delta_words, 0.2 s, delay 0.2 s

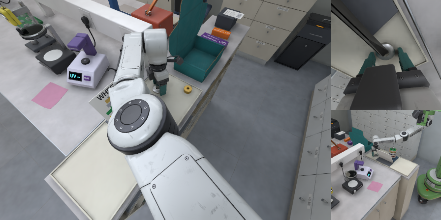R -28 494 410, 0 100 0, -43 0 90, 66. Base. Head 8 60. Camera 519, 0 87 50, 100 0 0

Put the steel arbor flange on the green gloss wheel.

R right 0 tipaway 0 close 25 B500500500
